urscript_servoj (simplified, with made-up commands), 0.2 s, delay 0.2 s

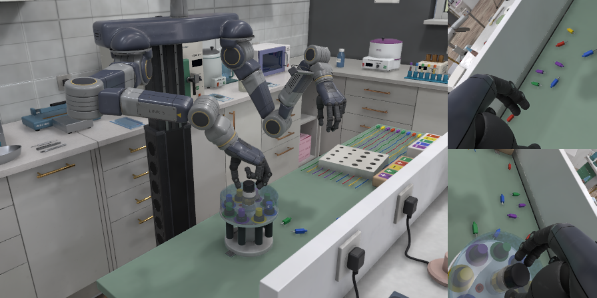R joints 44 87 -96 86 100 -49 -22, 538 -114 188, -1 -1 -100, 52 85 -1, 39, tips 15 20 124, 23 74 125, 6 74 125, -10 40 66, -21 39 59. L joints 29 36 -6 112 31 -115 -22, 462 280 247, 0 0 -100, -94 34 0, 46, tips 15 -16 125, 24 -77 126, 6 -77 126, -10 -40 66, -21 -39 60. Torso joints 704. Base. Camera 1278 -729 677, -75 54 -38, 59 80 -2
right: servoj([0.7660, 1.5117, -1.6753, 1.4951, 1.7429, -0.8568, -0.3781])
right: rq_move(151)
right: set_thumb([0.015, 0.020, 0.124])
right: set_index([0.023, 0.074, 0.125])
right: set_middle([0.006, 0.074, 0.125])
right: set_ring([-0.010, 0.040, 0.066])
right: set_little([-0.021, 0.039, 0.059])
left: servoj([0.5007, 0.6317, -0.0992, 1.9536, 0.5392, -2.0064, -0.3828])
left: rq_move(132)
left: set_thumb([0.015, -0.016, 0.125])
left: set_index([0.024, -0.077, 0.126])
left: set_middle([0.006, -0.077, 0.126])
left: set_ring([-0.010, -0.040, 0.066])
left: set_little([-0.021, -0.039, 0.060])
set_torso([0.704])
set_base([0.000, 0.000, 0.0000])

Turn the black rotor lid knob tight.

right: servoj([0.5673, 1.4248, -1.5140, 1.0814, 2.0375, -1.3633, -1.3184])
right: rq_move(150)
right: set_middle([0.006, 0.075, 0.125])
right: set_ring([-0.010, 0.040, 0.065])
left: servoj([0.5005, 0.6339, -0.0984, 1.9534, 0.5403, -2.0082, -0.3818])
left: rq_move(131)
left: set_ring([-0.010, -0.040, 0.065])
